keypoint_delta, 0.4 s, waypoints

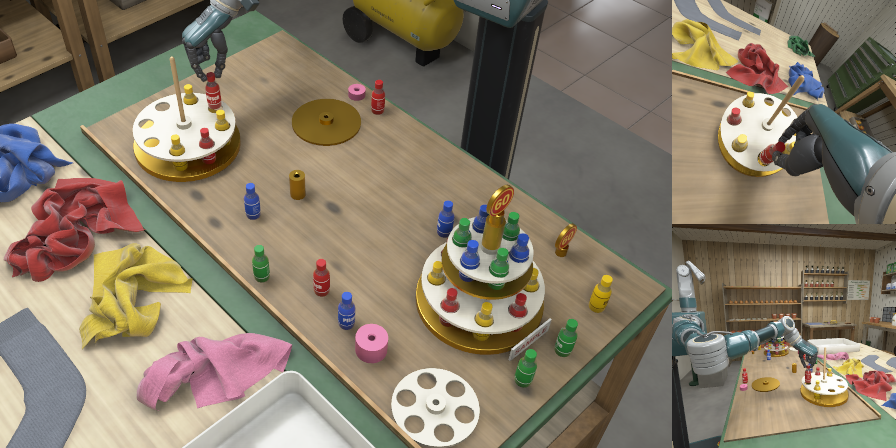R -265 1032 1369, 6 98 -16, -93 0 -38, 6, tips 16 31 124, 16 59 126, 6 45 65, -10 42 58, -22 41 53. Base. Camera 1193, 0 74 67, 100 0 0

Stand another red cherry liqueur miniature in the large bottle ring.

R499507501495500498506500502t501507498i501493498m500500500r500500500l500500500 B500500500
